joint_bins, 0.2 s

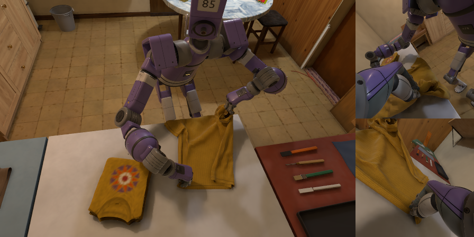R joints 71 44 -20 85 81 -86 -53, 555 -264 816, 4 1 -100, 37 93 2, 0, tips 15 40 125, 22 50 126, 4 50 125, -12 46 122. L joints 86 38 -37 126 100 -96 -22, 362 67 942, -3 1 -100, 19 98 0, 0, tips 15 -38 125, 20 -51 126, 4 -50 126, -13 -47 122. Torso joints 330. Base. Camera 856 -467 1695, -55 28 -79, 40 92 5

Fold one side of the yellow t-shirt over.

128 128 128 128 128 128 128 0 128 128 128 128 128 128 128 128 128 128 128 128 128 128 128 128 128 128 128 0 128 128 128 128 128 128 128 128 128 128 128 128 128 128 128 128
